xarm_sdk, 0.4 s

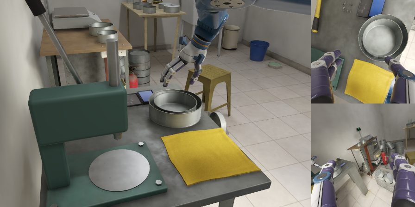R 577 -306 1123, 73 69 -5, 64 -70 -30, 126, tips 0 -75 146, 12 74 147, -12 74 147. L 473 477 993, 28 28 -92, 23 -95 -21, 104, tips 0 61 146, 12 -60 147, -12 -60 147. Camera -305 826 1363, 83 -28 -48, -31 -95 2
right.set_servo_cartesian([577.3, -306.3, 1122.8, -100.0, -72.0, -37.0])
right.set_gripper_position(850)
right.move_thumb(0.0, -74.9, 145.6)
right.move_index(11.5, 73.7, 146.7)
right.move_middle(-11.5, 73.7, 146.7)
left.set_servo_cartesian([473.3, 477.3, 993.3, -166.8, -19.5, 9.2])
left.set_gripper_position(703)
left.move_thumb(0.0, 61.2, 146.3)
left.move_index(11.5, -60.1, 147.3)
left.move_middle(-11.5, -60.1, 147.3)

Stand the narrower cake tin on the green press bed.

right.set_servo_cartesian([577.2, -305.7, 1122.6, -100.4, -72.0, -36.8])
left.set_servo_cartesian([494.3, 467.6, 961.4, -167.0, -31.4, 18.7])
left.set_gripper_position(713)
left.move_thumb(0.0, 61.9, 146.0)
left.move_index(11.5, -60.8, 147.2)
left.move_middle(-11.5, -60.8, 147.2)
